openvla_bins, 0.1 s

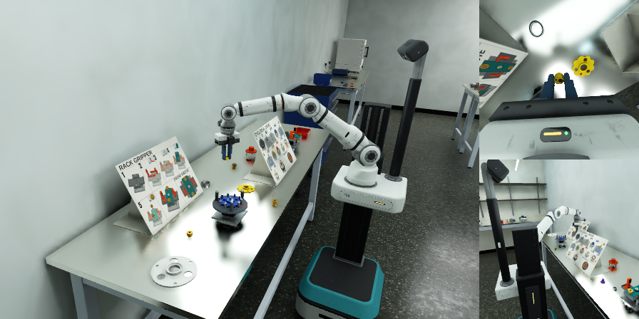R -63 -13 1634, -4 93 38, 86 -16 49, 18. Base. Camera 763, 4 -93 -36

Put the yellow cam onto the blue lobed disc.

130 138 109 128 107 120 1 128 128 128
